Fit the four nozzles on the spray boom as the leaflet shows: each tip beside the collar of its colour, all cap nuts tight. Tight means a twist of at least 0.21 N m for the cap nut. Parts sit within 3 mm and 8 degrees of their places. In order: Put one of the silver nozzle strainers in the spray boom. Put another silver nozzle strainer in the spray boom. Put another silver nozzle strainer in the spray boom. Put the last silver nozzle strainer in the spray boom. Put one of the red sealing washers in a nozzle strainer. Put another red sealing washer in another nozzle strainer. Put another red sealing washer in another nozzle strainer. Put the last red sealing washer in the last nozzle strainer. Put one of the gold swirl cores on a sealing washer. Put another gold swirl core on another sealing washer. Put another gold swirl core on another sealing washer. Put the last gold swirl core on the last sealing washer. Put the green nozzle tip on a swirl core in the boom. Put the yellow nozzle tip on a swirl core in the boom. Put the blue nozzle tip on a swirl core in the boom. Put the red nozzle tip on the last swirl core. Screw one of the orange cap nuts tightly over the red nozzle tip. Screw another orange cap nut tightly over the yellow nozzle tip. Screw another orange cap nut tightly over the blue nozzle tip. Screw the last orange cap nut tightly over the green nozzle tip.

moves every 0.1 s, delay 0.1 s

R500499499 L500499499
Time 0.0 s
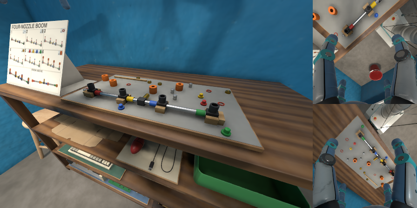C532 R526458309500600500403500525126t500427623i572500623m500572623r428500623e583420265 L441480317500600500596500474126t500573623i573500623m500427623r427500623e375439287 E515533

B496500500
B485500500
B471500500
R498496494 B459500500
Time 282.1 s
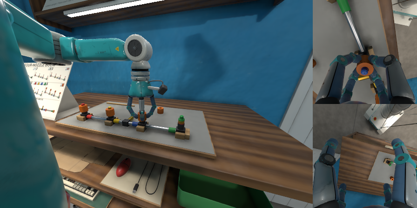C519 R567468277500600500430500571126t500427623i572500623m500572623r428500623e594428211 L488540330500600500517500401023t500519623i518500622m500482623r481500622e416485336 E547519

L500499500500521500500i472498482r528498482
L500499500500517500500i472498482r528498482
Li472498482r528498482
Li472498482r528498482
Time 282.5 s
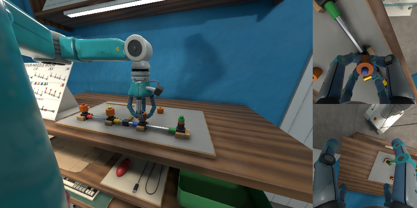C519 R567468277500600500430500571126t500427623i572500623m500572623r428500623e594428211 L488540330500600500496500400024t500519622i519500622m500482623r481500622e416485336 E547519

Li472498482r528498482
Lt500483491i478499488m500525485r522499488
Lt500494498i492499497m500509496r508499497
Lt500501500i501500500m500499500r499500500
Lt500502500i502500500m500498500r498500500
Lt500503500i503500500m500497500r497500500
Lt500504500i504500500m500496500r497500500
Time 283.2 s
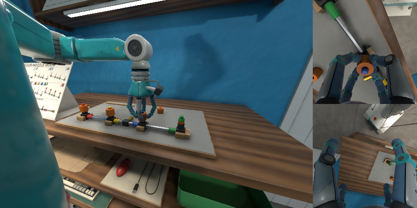C519 R567468277500600500430500571126t500427623i572500623m500572623r428500623e594428211 L489540330500600500496500400028t500521623i520500623m500480624r479500623e416485336 E547519

Lt500506500i506500500m500493500r494500500
Lt500504500r495500500
L499499499m500496500
hold
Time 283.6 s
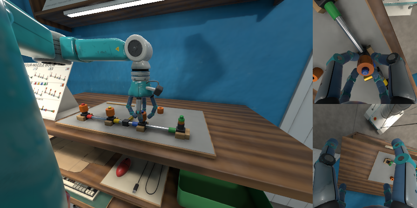C519 R567468277500600500430500571126t500427623i572500623m500572623r428500623e594428211 L489540330500600500495500400039t500526623i525500623m500474623r474500623e416485336 E547519

L499498499
L500491500
L500483500
L500474500
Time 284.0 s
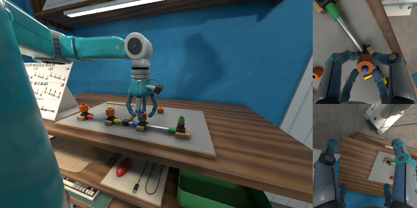C519 R567468277500600500430500571126t500427623i572500623m500572623r428500623e594428211 L489538330500600500495500400041t500527623i527500623m500473623r473500623e416484336 E547519

L501470503500499500500
L508479517500492500500
L516492531500483500500
L520499538500474500500
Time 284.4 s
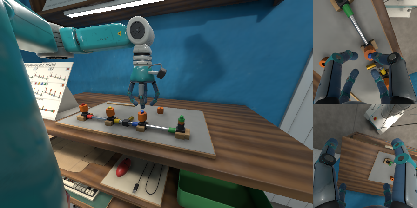C519 R567468277500600500430500571126t500427623i572500623m500572623r428500623e594428211 L491529335500600500503500400041t500527623i527500623m500473623r473500623e417480337 E547519

L520500540501469500500
L520500539501467500500
L519501538501467499500
L519506538501466499500
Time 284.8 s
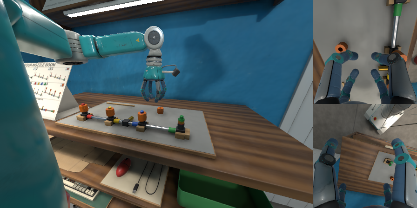C519 R567468277500600500430500571126t500427623i572500623m500572623r428500623e594428211 L499530352500600500547500412041t500527623i527500623m500473623r473500623e427485340 E547519

L518512535501467500500
L513517525501472500500
L507518515501478499500
L502512506501488499500
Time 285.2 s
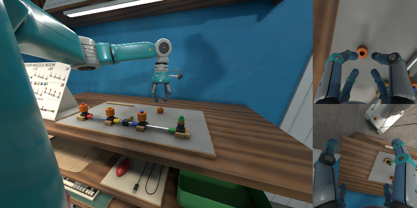C519 R567468277500600500430500571126t500427623i572500623m500572623r428500623e594428211 L506536365500600499581500441041t500527623i527500623m500473623r473500623e437489342 E547519

L500504501
hold
hold
hold
hold
